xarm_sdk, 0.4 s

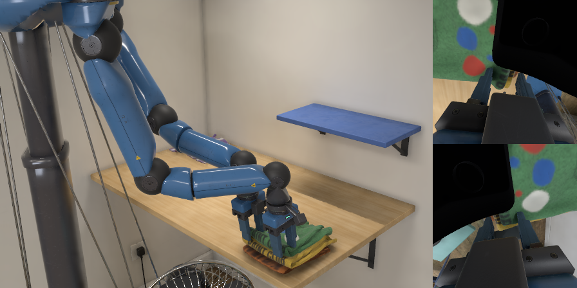R 522 -287 72, 13 4 -99, 85 51 13, 46. L 459 -183 71, 12 4 -99, -85 -51 -13, 46. Base. Camera 166 -1427 815, 14 93 -34, 99 -17 -4
right.set_servo_cartesian([522.1, -287.3, 72.1, 172.6, 1.7, 120.8])
right.set_gripper_position(420)
left.set_servo_cartesian([458.8, -182.6, 71.0, -172.6, -1.7, -59.2])
left.set_gripper_position(412)
base.move(0.0, 0.0, 0.0)

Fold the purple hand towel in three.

right.set_servo_cartesian([518.8, -288.8, 93.0, 171.8, 1.9, 120.8])
left.set_servo_cartesian([455.2, -184.8, 92.2, -171.7, -1.9, -59.2])
